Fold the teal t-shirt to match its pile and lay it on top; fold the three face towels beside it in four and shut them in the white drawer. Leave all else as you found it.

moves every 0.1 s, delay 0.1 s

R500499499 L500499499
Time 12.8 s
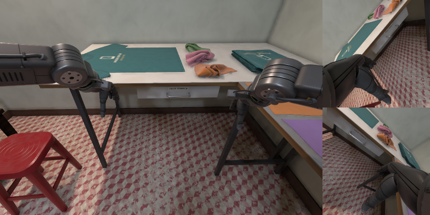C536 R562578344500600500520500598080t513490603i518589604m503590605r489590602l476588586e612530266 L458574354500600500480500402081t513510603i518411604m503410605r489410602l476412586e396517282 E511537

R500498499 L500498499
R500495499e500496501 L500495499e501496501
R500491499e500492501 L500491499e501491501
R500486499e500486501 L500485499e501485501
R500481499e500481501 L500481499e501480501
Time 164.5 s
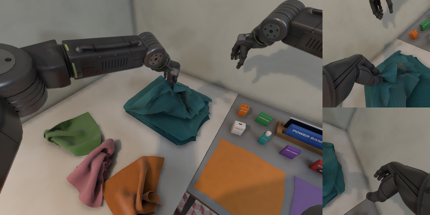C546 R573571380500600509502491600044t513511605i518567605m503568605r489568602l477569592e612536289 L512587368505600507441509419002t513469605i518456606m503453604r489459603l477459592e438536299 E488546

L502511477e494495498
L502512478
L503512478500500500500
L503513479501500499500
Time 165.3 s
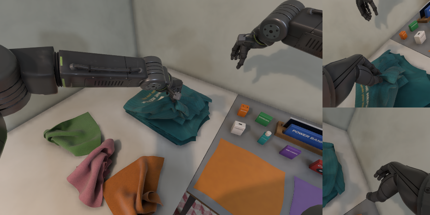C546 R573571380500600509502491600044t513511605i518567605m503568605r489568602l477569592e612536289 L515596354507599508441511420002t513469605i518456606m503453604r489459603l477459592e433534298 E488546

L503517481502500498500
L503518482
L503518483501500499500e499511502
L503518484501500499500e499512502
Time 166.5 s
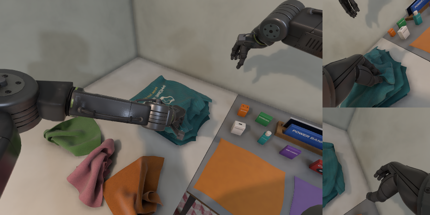C546 R573571380500600509502491600044t513511605i518567605m503568605r489568602l477569592e612536289 L518615339510599513442517420002t513469605i518456606m503453604r489459603l477459592e431548300 E488546

hold
hold
hold
hold
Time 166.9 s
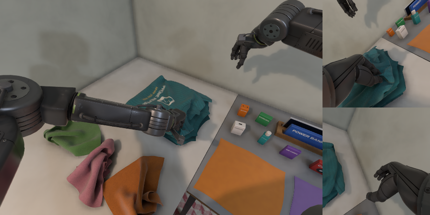C546 R573571380500600509502491600044t513511605i518567605m503568605r489568602l477569592e612536289 L519618338511598514442518421002t513468605i518456606m503453604r489458603l477459592e431550300 E488546

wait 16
R494504497499496500500t500505500i500496500m500496500r500496500l500497500
R489511496498492500500t500510500i500490500m500491500r500491500l500491500
R482519494497487500500t500512500i500488500m500488500r500488500l500489500e498501503
R477526493496484500500t500512500i500488500m500488500r500488500l500489500
R474530493496482500500t500503499i500498500m500499500r500494500l500494500
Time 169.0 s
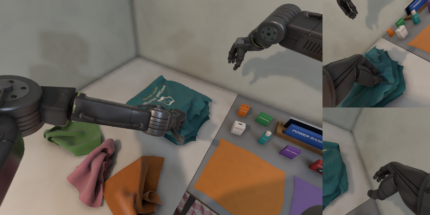C546 R570574379500600507494493600027t513519605i518559605m503559605r489560602l476561592e612536290 L519618338511598514442518421002t513468605i518456606m503453604r489458603l477459592e431550300 E488546

R474533493496482499500t501512496i500493498m500497499r500495500l500494500
R474533493497483499500t500503500i500496500m500496500
R474534493497484499500t500501501m500496500
R475534493498484500500t499499502m500497501
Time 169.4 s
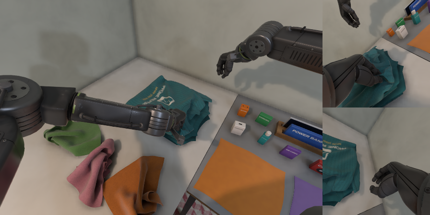C546 R561585377500600502474498597009t513530603i518551605m503553605r489552602l476553592e611538292 L519618338511598514442518421002t513468605i518456606m503453604r489458603l477459592e431550300 E488546

R475535493499485500500t501509497i500494498m500497499
R474535494500485500500t500501500i500500499m500499500e490507513
R473536494500486500500i500501500e488507515
R474536494500487500500i500503501e488507514
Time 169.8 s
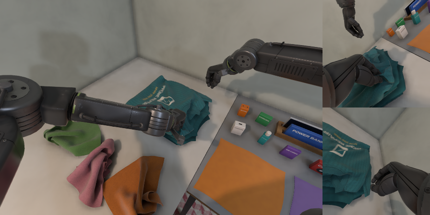C546 R553597376500600500457500590002t513533603i518547604m503550605r489551602l476552592e608541296 L519618338511598514442518421002t513468605i518456606m503453604r489458603l477459592e431550300 E488546

R477537494500489500500
R484538496500492501500
R490538497
R495533498
